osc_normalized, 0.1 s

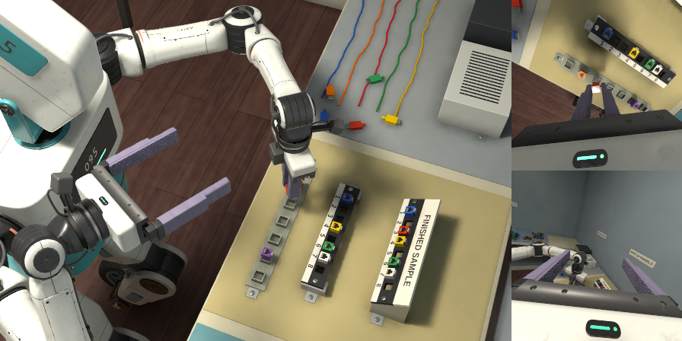R 391 -59 473, 57 82 -7, 82 -55 14, 128. L 481 182 82, -1 0 -100, 58 -81 0, 22. Camera 674 -593 1329, -18 53 -83, 95 30 -2

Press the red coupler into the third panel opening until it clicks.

[0.000, 0.000, 0.000, 0.000, 0.000, 0.000, -1.00, 0.045, -0.005, 0.014, 0.000, 0.001, 0.069, 1.00]
